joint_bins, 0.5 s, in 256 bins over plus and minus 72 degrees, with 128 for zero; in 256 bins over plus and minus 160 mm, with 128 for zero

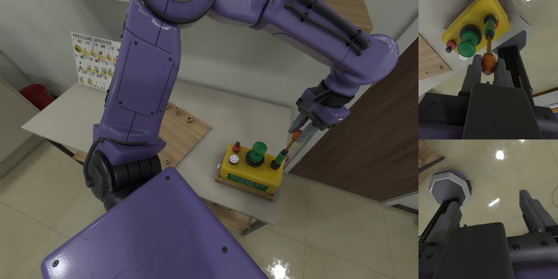R joints 153 6 -54 79 48 -96 -26, 417 -568 464, 0 0 -100, 0 -100 0, 94. L joints 146 10 37 94 -2 -87 45, 470 95 361, -13 5 -99, -36 -93 0, 23. Torso joints 822. Base. Head 48 56. Camera 99 53 746, 37 42 -83, 74 -67 0

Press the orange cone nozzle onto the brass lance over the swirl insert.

128 128 128 128 128 128 128 255 127 128 128 128 127 129 128 36 128 128 128 128 128 128
